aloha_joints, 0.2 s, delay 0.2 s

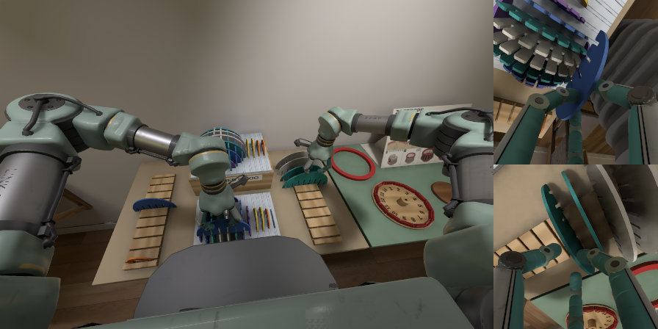R joints 93 50 -114 89 -111 81 -105, 523 -342 134, 0 0 -100, 51 -86 0, 31, tips 0 -30 147, 9 5 147, -26 15 146. L joints 96 19 -105 127 -111 88 -41, 310 43 200, -16 1 -99, -49 -87 7, 27, tips 0 30 146, 3 -2 143, -27 -16 147. Torso joints 450. Base. Camera 104 -10 682, 65 -7 -76, -11 -99 0
[1.668, 0.336, -1.830, 2.213, -1.933, 1.542, -0.711, 0.19, 0.000, 0.030, 0.146, 0.003, -0.002, 0.143, -0.027, -0.016, 0.147, 1.622, 0.868, -1.992, 1.554, -1.935, 1.407, -1.834, 0.22, 0.000, -0.030, 0.147, 0.009, 0.005, 0.147, -0.026, 0.015, 0.146, 0.450, 0.000, 0.000, 0.000]

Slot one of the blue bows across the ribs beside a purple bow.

[1.669, 0.342, -1.832, 2.215, -1.933, 1.541, -0.715, 0.18, 0.000, 0.030, 0.146, 0.000, -0.001, 0.142, -0.026, -0.017, 0.146, 1.620, 0.864, -1.989, 1.555, -1.935, 1.409, -1.823, 0.22, 0.000, -0.030, 0.146, 0.009, 0.005, 0.147, -0.027, 0.015, 0.146, 0.450, 0.000, 0.000, 0.000]
